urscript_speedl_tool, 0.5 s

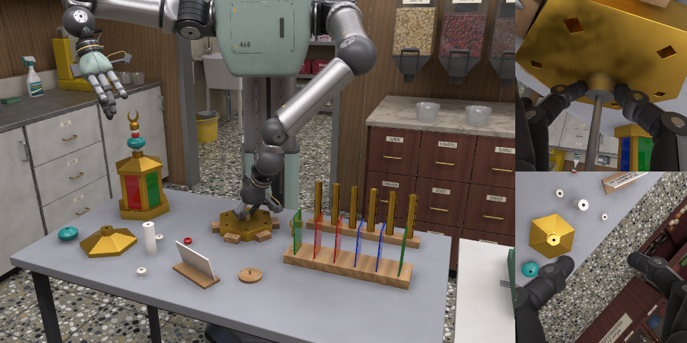R -378 262 1136, 30 91 -28, 43 -40 -81, 51, tips 0 -36 145, 23 101 131, 0 33 146, -23 101 131. L -45 599 1216, -29 86 42, -72 9 -68, 22, tips 0 20 144, 23 -87 142, 0 -20 147, -23 -78 145. Base. Camera 1489, -1 36 93, 100 2 0

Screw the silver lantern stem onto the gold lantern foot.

speedl(in_tool([0.009, -0.027, 0.262, 0.32, -0.22, 0.30]), a=5) # right
rq_move(150) # right
set_thumb([0.000, 0.000, 0.000]) # right
set_index([0.000, 0.000, 0.000]) # right
set_middle([0.000, 0.000, 0.000]) # right
set_ring([0.000, 0.000, 0.000]) # right
speedl(in_tool([0.000, 0.000, 0.000, 0.00, 0.00, 0.00]), a=5) # left
rq_move(196) # left
set_thumb([0.000, 0.020, 0.003]) # left
set_index([0.000, 0.001, -0.002]) # left
set_middle([0.000, -0.029, 0.007]) # left
set_ring([0.000, -0.004, -0.002]) # left
set_base([0.000, 0.000, 0.000])
